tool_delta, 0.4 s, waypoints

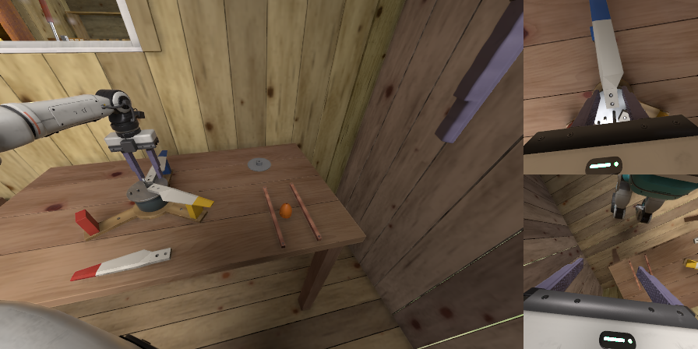R 281 81 166, 0 100 0, -94 0 35, 128. L -408 395 505, 0 100 0, 98 0 20, 52. Base. Head 20 38. Camera 490, 0 61 79, 100 0 0

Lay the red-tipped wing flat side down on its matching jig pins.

R500500500 L477505457500500515508 B500500500
